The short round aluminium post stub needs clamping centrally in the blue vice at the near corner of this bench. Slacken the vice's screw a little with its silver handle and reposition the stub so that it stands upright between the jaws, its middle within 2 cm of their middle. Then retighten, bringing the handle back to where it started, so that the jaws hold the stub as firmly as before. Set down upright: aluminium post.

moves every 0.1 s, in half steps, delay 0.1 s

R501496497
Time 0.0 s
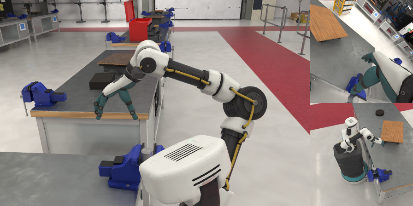C523 R467588446500600500400500508096t515488623i521606624m504606625r487607622l472604602e563573432

hold
Ri501500500r500489501l500498501
Ri502500500m501500500r500458494l502476507
Ri502500500m502500500r502437467l506446496
Rm502500500r503451448l507440468
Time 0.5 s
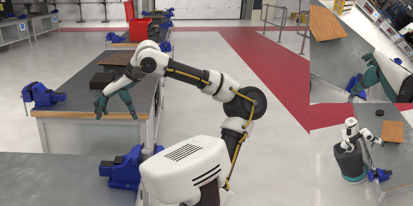C523 R467588446500600500400500508096t515488623i523605624m505606625r487576620l473588608e563573432

Rr502478457l505463455
Rl501490465
Rr500500496l500500486
Rr500500498l500501494
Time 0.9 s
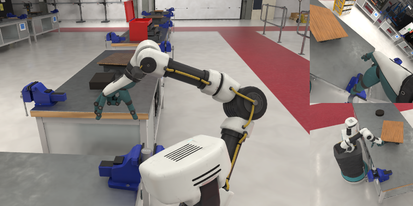C523 R467588446500600500400500508096t515488623i523606624m506606625r490539570l478538564e563573432

R501494497r500500498
R501486497r500500498e502494505
R503476497r500500498e505480506
R505464496501500502500e508466507
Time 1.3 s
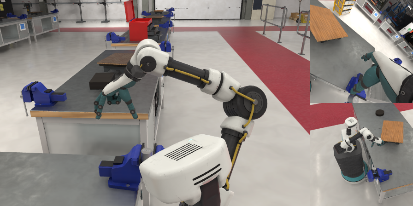C523 R467586446500600500400500508096t515488623i523606624m506606625r490539568l478539560e563572432

R505456496r500501499e508458507
R503448497r500501499e503448503
R501440497e501442497
R499442498e500444500
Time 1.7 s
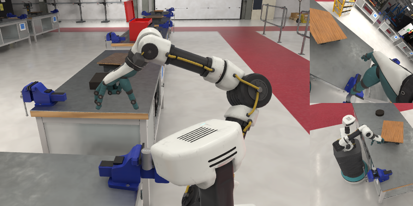C523 R468577446500600500400500508096t515488623i523606624m506606625r490540567l478539560e564563431

R499450498e502450505
R499454498e504454509
R499456498e504454509
R504450498501500502500e508454507
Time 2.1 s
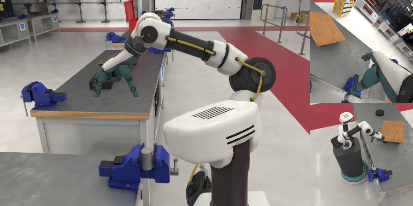C523 R468567446500600500400500508096t515488623i523606624m506606625r490540566l478539560e565551430

R509442496500500504500e513456505
R514442496e516460506
R515440495500500504500e515460504
R514444496e516462506
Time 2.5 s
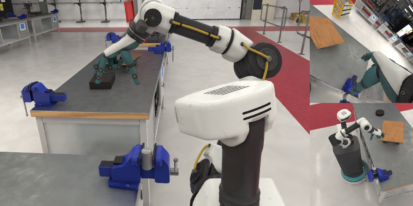C523 R471556446498600500400498508096t515488623i523606624m506606625r490540566l478539560e567542430

R511446495502500504500e514462507
R509446496e514460507
R509444496501500502500e514460507
R509442496499500503500e512458508
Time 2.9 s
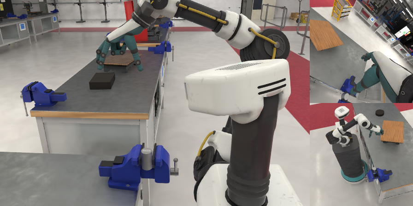C523 R473546446495600501400495508096t515488623i523606624m506606625r490540566l478539560e570533429

R509440496e511458506
R507444497501500502500e512460508
R505446498501500502500e510460508
R505448496501500502500e510460507
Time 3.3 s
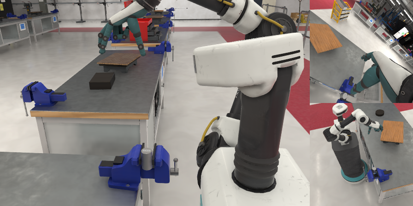C523 R475534446494600501401494508096t515488623i523606624m506606625r490540566l478539560e572524429

R503448497e507460506
R503450497501500502500e505460506
R500454496e504462509
R498462496e507468515
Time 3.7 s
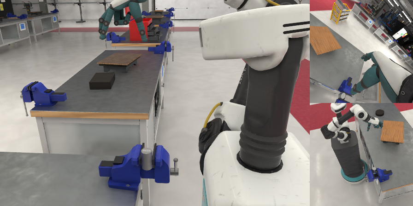C523 R477525445492600501401492508096t515488623i523606624m506606625r490540566l478539560e574515429

R498470496e506474519
R497480497e505486515
R497492497
hold
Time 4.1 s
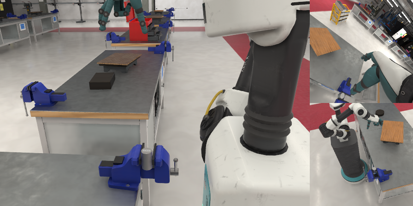C523 R477520445492600501401492508096t515488623i523606624m506606625r490540566l478539560e575509431

hold
hold
hold
R488516499496508491500t500503501i500496501m500496500
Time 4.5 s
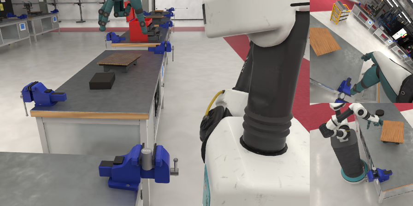C523 R477520445492600501401492508096t515488623i523606624m506606625r490540566l478539560e575509431

R481540502490518483500t500512501i500485501m500488500
R474556505488524477500m500488500
R472560506487526475500t500512500i501489500m500488500
R475560507486526473500t500511500i501489500m500488500
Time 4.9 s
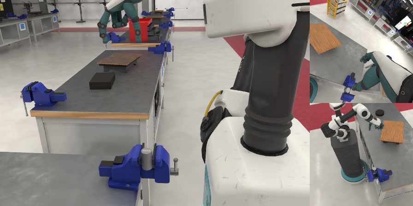C523 R474528446503600495402504520078t515499624i523591625m506595625r490540566l478539560e571508433

R478560505488526473500t500513500i500488500m500488500
R480562505490528474500t500513500i500489500m500488500
R482564504493530475500t500511500i500489500m500488500
R485564505493530475500t500510500i500495500m500493500
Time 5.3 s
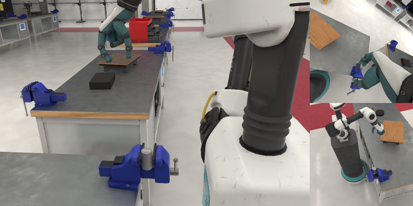C523 R471541448519597484410524537049t515514624i524577626m506579625r490540566l478539560e563507436

R485564507495530474500t500502500i500496500m500495500
R487564506496530476500t500503500m500497500
R490564507497530475500i500497499
R494564505500530476500t501513497i499493498m500494498r500500498l501500498
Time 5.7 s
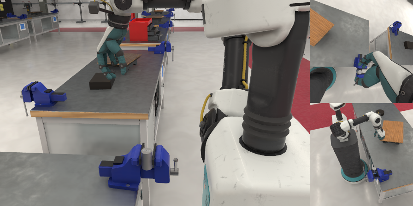C523 R469555449531592475425540553037t515520624i524572626m506572625r490540566l478539560e554507440

R498564505503530477500t500504499i500498499m500498499r500500499l501500500
R500564504505530476500t500499501i500502501m500501501
R502564505505532476500m500503501r500500501l500500501
R505566506507532477500t500497501
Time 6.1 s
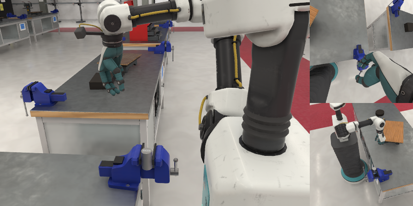C523 R469568451540586468446550568031t515524624i524570625m506570625r490540566l479539559e546509443

R505566506508530479500t500499500
R510566507510530478500
R511564506512530477500
R514562507514530476500
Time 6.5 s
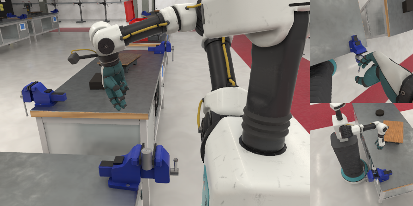C523 R471582452546581464470552580034t515523625i524571626m506572625r490540566l479539560e538512447

R516562506514530478500
R521564508517528479500
R523562507520528480500
R527562507521526479500
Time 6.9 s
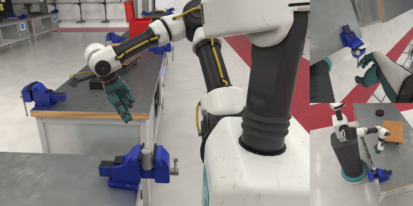C523 R475595454550578462495546588034t515522625i524571626m506572625r490540566l479539560e531516450

R529560507522526481500
R532560508525526482500
R532558508527524481500
R536556508528522483500
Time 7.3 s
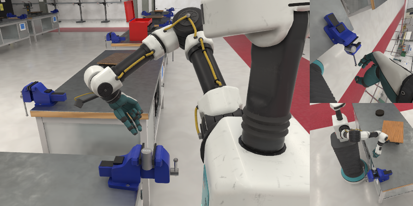C523 R481608457553577465517531594034t515522625i524571626m506572625r490540566l479539560e525522454

R538554507528522485500
R541554508530522484500
R543552509532520483500
R545548508533516485500
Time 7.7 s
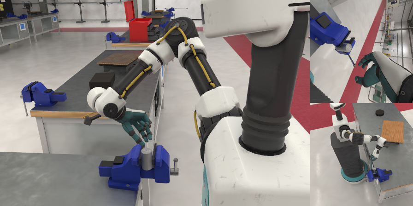C523 R489619459557577472533509594034t515522625i524571626m506572625r490540566l479539560e519529457

R545546508534514489500
R550544508534514489500
R552542508535514491500
R555542506537512490500
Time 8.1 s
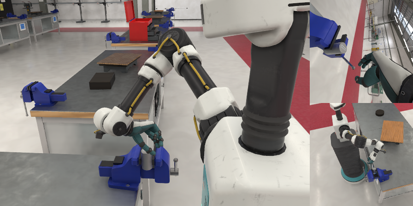C523 R499629462561577484543485589034t515522625i524571626m506572625r490540566l479539560e516537461

R553538507538508492500
R546532506534506493500
R537524503526506495500
R522512501
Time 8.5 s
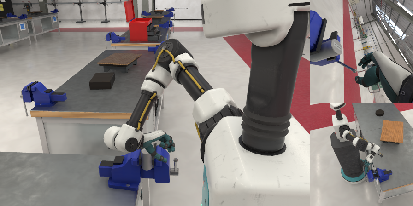C523 R509637464565576499546462580034t515522625i524571626m506572625r490540566l479539560e513545463

R508502499506502499500
hold
hold
hold
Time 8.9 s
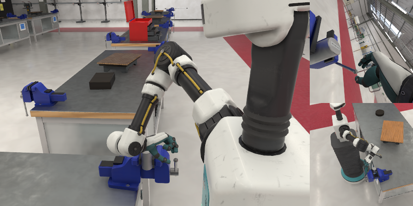C523 R511638465565576502547458577034t515522625i524571626m506572625r490540566l479539560e513547464

hold
hold
R498496495
hold
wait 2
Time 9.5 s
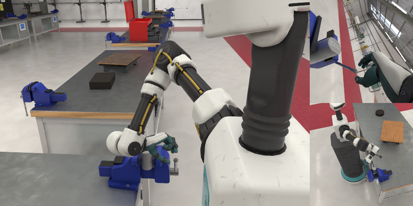C523 R511638464565576502547458578034t515522625i524571626m506572625r490540566l479539560e512547463

hold
R507512506499498498500
R515526513
R519534518
R518534516t500505500i500495500m500495500
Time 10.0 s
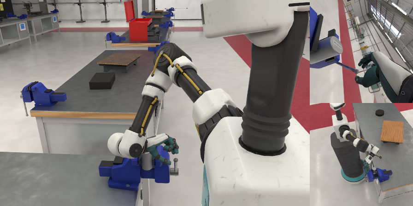C523 R512640466566575502546458578034t515522625i524571626m506572625r490540566l479539560e513550464

R516530512
R512524508t500502500i500499500m501500500
R506512504t500506499i500497499m500498499r500500499l500500499
Rt500501500i500499500m500499500r500500499l501500500
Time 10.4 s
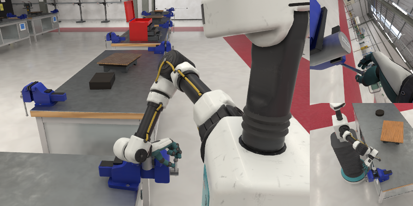C523 R516647469566575502546458578026t515527625i524567626m506568625r490540566l479539560e516555467

Rr500500501l501500500
Rt500503500i500496500m500496500r500500501l500500501
Rt500504500i500495500
Rt500505500i500495500m500495500
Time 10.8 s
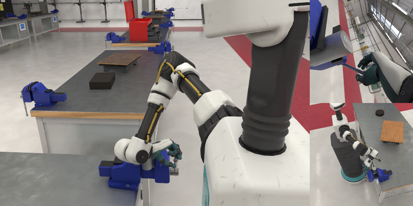C523 R516647469566575502546458578019t515530624i524564625m506565625r490540566l479539560e516556467

Rt500504500i500495500m500496500
Rt500504500i500495500m500496500
Rt500499500i500494500m500496500
Ri500499500m500496501
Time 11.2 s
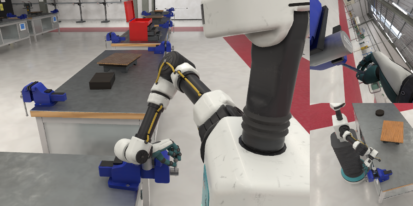C523 R516647469566575502546458578011t515533625i524558626m506560625r490540567l479539560e516556467

Rm500496500
Rm500495500
Rm500495500
Rt500502500i500498500m500499500
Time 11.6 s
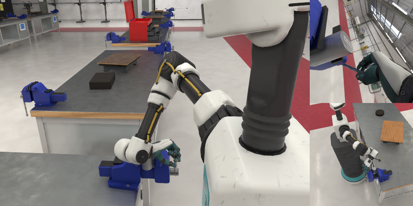C523 R516647469566575502546458578010t515532625i524558626m506555626r490540567l479539560e516556467

Rt500507498i499496498m500499498r500500499l500500499
Rt500509498i499495499m500498498r500500497l501500497
Ri499495498m500497498
R498498496t500508497m500496498r500500497l501501497
R499502492r500500497l501500497
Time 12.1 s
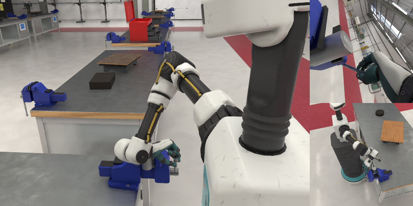C523 R516647469566575502546458578007t515534624i524557626m506554625r490540564l479539557e516556467

R499504487r500500497l500500498
R499504487r500500497l500500498
R498502490t500509498i499494498r500500497l500500498
Rt500511497i499493498m499496498l500501498
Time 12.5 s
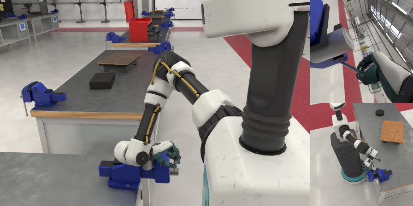C523 R516648468566575502546458578007t516534624i524557625m507554625r490540560l479540554e512554465

Rt501512497m499495498r500501497l500501498
R498498496l500501498
Ri498492497
Rr499501499l500501499
